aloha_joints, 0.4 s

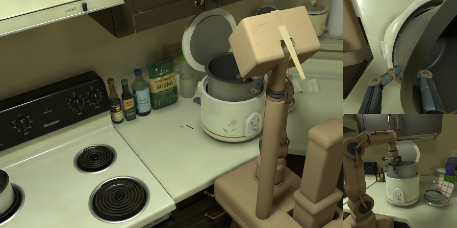R joints 28 -8 88 -24 101 -55, 307 -99 269, 29 -2 -96, 95 -6 29, 0, tips 0 -3 120, 10 8 123, -10 9 123. Torso joints 465. Camera -679 805 1133, 71 -38 -59, -52 -85 -7
[0.488, -0.133, 1.538, -0.424, 1.763, -0.965, 0.00, 0.000, -0.003, 0.120, 0.010, 0.008, 0.123, -0.010, 0.009, 0.123, 0.465]

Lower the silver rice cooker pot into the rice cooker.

[0.470, -0.105, 1.551, -0.497, 1.828, -0.978, 0.00, 0.000, -0.006, 0.121, 0.010, 0.008, 0.123, -0.010, 0.009, 0.123, 0.465]
